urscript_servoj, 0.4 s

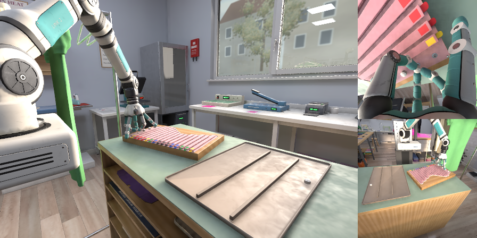R joints -39 40 96 -7 43 -60, 518 349 45, 7 -5 -100, -26 96 -7, 13, tips 0 -14 132, 100 -32 140, 9 12 132, -9 12 133, -104 -34 137. Torso joints 706. Base. Camera 108 -492 299, 62 75 -21, 77 -64 -2
servoj([-0.6882, 0.6982, 1.6687, -0.1278, 0.7555, -1.0558])
rq_move(234)
set_thumb([0.000, -0.014, 0.132])
set_index([0.100, -0.032, 0.140])
set_middle([0.009, 0.012, 0.132])
set_ring([-0.009, 0.012, 0.133])
set_little([-0.104, -0.034, 0.137])
set_torso([0.706])
set_base([0.000, 0.000, 0.0000])

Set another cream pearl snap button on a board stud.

servoj([-0.6883, 0.7109, 1.6701, -0.1292, 0.7416, -1.0535])
rq_move(240)
set_thumb([0.000, -0.013, 0.131])
set_index([0.102, -0.033, 0.138])
set_middle([0.007, 0.010, 0.131])
set_ring([-0.007, 0.011, 0.131])
set_little([-0.107, -0.035, 0.135])
